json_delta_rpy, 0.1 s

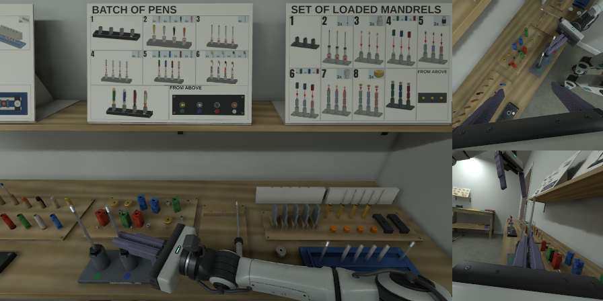R 440 276 939, 20 98 0, 98 -20 0, 5. L 399 483 1098, 25 -24 -94, -70 -72 0, 128. Base. Head 4 31. Camera 160 6 1367, 85 6 -52, 7 -100 0

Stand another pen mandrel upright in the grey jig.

{"right": {"grip": 0.20}}
